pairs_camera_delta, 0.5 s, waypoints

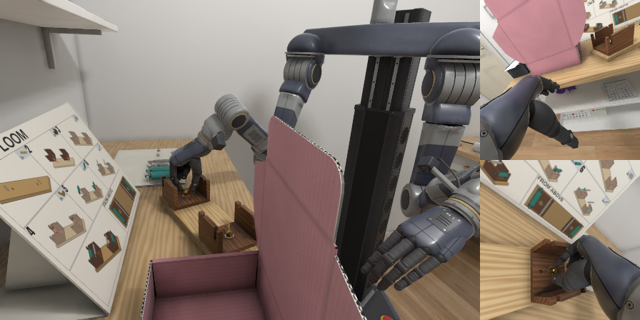R -145 72 769, -6 89 45, -100 -4 -6, 7, tips 14 31 125, 15 62 126, 6 44 75, -9 40 66, -21 39 59. L 262 188 510, -37 83 41, 81 8 57, 96, tips 15 12 123, 21 -106 124, 4 -106 125, -13 -107 122, -28 -104 102. Base. Camera 391, 3 -94 -34

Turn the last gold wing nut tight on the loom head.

R: position x=-2 y=-1 z=+1 rotation rx=-1.5 ry=+38.3 rz=+12.4 grip=-2 thumb thumb_x=+2 thumb_y=+1 thumb_z=-1 index index_x=+0 index_y=+0 index_z=+0 middle middle_x=+0 middle_y=+0 middle_z=+0 ring ring_x=+0 ring_y=+0 ring_z=+0 little little_x=+0 little_y=+0 little_z=+0 | L: position x=+0 y=+0 z=+0 rotation rx=+0.0 ry=+0.0 rz=+0.0 | base forward=+0 left=+0 turn_left=+0.0
